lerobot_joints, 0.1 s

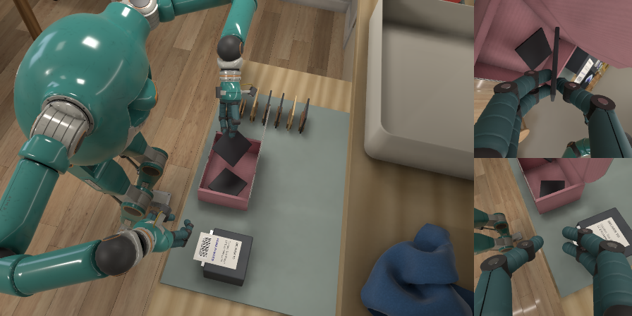R joints 1 77 44 117 120 -84 45, 374 -349 986, 23 64 -73, 94 -34 0, 24, tips 0 -21 145, 12 20 147, -12 20 147. L joints 105 62 -68 127 -100 48 39, 434 -42 974, 21 -67 -71, 47 -57 67, 1, tips 0 10 145, 12 -8 147, -12 -8 147. Torso joints 406. Base. Camera 538 -650 1828, -7 53 -85, 97 23 7
{"right_j1.pos": 0.9, "right_j2.pos": 77.3, "right_j3.pos": 44.2, "right_j4.pos": 116.8, "right_j5.pos": 120.2, "right_j6.pos": -84.3, "right_j7.pos": 44.7, "right_grip.pos": 19, "right_thumb_x.pos": 0.0, "right_thumb_y.pos": -21.2, "right_thumb_z.pos": 145.5, "right_index_x.pos": 11.5, "right_index_y.pos": 20.0, "right_index_z.pos": 146.7, "right_middle_x.pos": -11.5, "right_middle_y.pos": 20.0, "right_middle_z.pos": 146.7, "left_j1.pos": 105.2, "left_j2.pos": 62.1, "left_j3.pos": -68.4, "left_j4.pos": 127.1, "left_j5.pos": -99.5, "left_j6.pos": 48.0, "left_j7.pos": 38.5, "left_grip.pos": 1, "left_thumb_x.pos": 0.0, "left_thumb_y.pos": 10.5, "left_thumb_z.pos": 145.2, "left_index_x.pos": 11.5, "left_index_y.pos": -7.9, "left_index_z.pos": 146.7, "left_middle_x.pos": -11.5, "left_middle_y.pos": -8.0, "left_middle_z.pos": 146.9, "t1.pos": 405.9, "forward.pos": 0.0, "left.pos": 0.0, "turn_left.pos": 0.0}

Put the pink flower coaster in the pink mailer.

{"right_j1.pos": 0.9, "right_j2.pos": 77.3, "right_j3.pos": 44.2, "right_j4.pos": 116.8, "right_j5.pos": 120.2, "right_j6.pos": -84.3, "right_j7.pos": 44.6, "right_grip.pos": 19, "right_thumb_x.pos": 0.0, "right_thumb_y.pos": -21.6, "right_thumb_z.pos": 145.8, "right_index_x.pos": 11.5, "right_index_y.pos": 19.5, "right_index_z.pos": 147.0, "right_middle_x.pos": -11.5, "right_middle_y.pos": 19.5, "right_middle_z.pos": 147.0, "left_j1.pos": 105.9, "left_j2.pos": 54.8, "left_j3.pos": -70.9, "left_j4.pos": 124.7, "left_j5.pos": -109.8, "left_j6.pos": 48.0, "left_j7.pos": 36.8, "left_grip.pos": 0, "left_thumb_x.pos": 0.0, "left_thumb_y.pos": 1.8, "left_thumb_z.pos": 141.8, "left_index_x.pos": 11.5, "left_index_y.pos": -1.0, "left_index_z.pos": 143.9, "left_middle_x.pos": -11.5, "left_middle_y.pos": -0.2, "left_middle_z.pos": 143.8, "t1.pos": 406.3, "forward.pos": -0.1, "left.pos": -0.2, "turn_left.pos": 0.0}
